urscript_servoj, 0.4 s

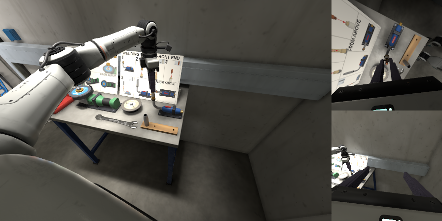R joints 23 86 33 141 -88 67 42, 405 -245 467, 88 37 -29, 37 -93 -9, 128. L joints 93 35 -82 55 -94 100 -26, 599 323 168, 0 0 -100, -72 -69 0, 19. Torso joints 387. Base. Head 25 43. Camera 145 35 511, 66 31 -69, 42 -91 0
servoj([0.4055, 1.4937, 0.5822, 2.4534, -1.5363, 1.1632, 0.7405]) # right
rq_move(0) # right
servoj([1.6229, 0.6148, -1.4267, 0.9617, -1.6380, 1.7401, -0.4614]) # left
rq_move(216) # left
set_torso([0.387])
set_base([0.000, 0.000, 0.0000])
set_head([0.4342, 0.7576])

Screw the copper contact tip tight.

servoj([0.4061, 1.4941, 0.5821, 2.4524, -1.5354, 1.1631, 0.7400]) # right
servoj([1.6232, 0.6123, -1.4243, 0.9541, -1.6377, 1.7432, 0.4844]) # left
set_base([0.000, 0.000, 0.0004])
set_head([0.4330, 0.7574])
